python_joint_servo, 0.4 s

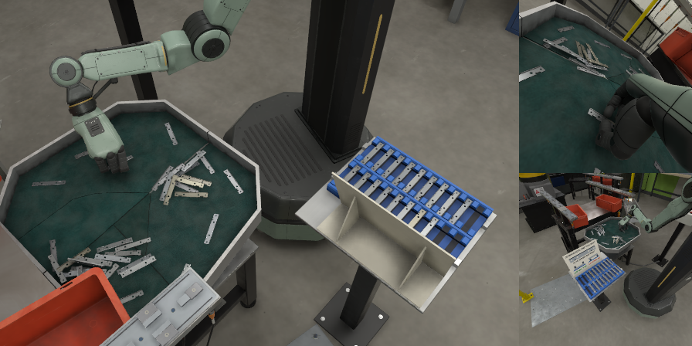R joints 4 27 71 39 -101 -91, 611 90 -1, 0 3 -100, -8 100 3, 0, tips 22 42 128, 25 68 130, 8 52 83, -13 48 74. Torso joints 452. Base. Camera 620 923 1010, -26 -52 -81, -89 45 -1
arm.servo_j([0.067, 0.471, 1.240, 0.684, -1.769, -1.596])
arm.gripper.move(0.000)
arm.move_thumb(0.022, 0.042, 0.128)
arm.move_index(0.025, 0.068, 0.130)
arm.move_middle(0.008, 0.052, 0.083)
arm.move_ring(-0.013, 0.048, 0.074)
torso.move(0.452)
base.move(0.000, 0.000, 0.000)

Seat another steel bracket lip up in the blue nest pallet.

arm.servo_j([0.068, 0.477, 1.321, 0.698, -1.836, -1.539])
arm.move_thumb(0.023, 0.047, 0.126)
arm.move_index(0.026, 0.063, 0.128)
arm.move_middle(0.008, 0.052, 0.078)
arm.move_ring(-0.014, 0.049, 0.070)
